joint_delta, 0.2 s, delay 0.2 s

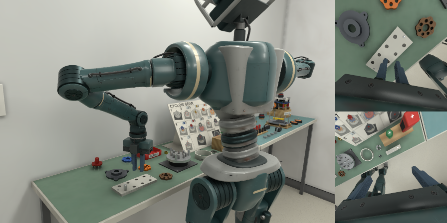R joints 100 80 -89 126 -82 98 -134, 337 -329 325, -1 0 -100, 1 -100 0, 110. L joints 75 72 -120 133 53 -62 25, 254 276 80, 0 0 -100, -73 -69 0, 21. Torso joints 500. Base. Camera -599 629 503, 85 -48 -20, -49 -87 2

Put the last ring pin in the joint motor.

R500499500499499500500500 L465608472461471580374500 B500500500
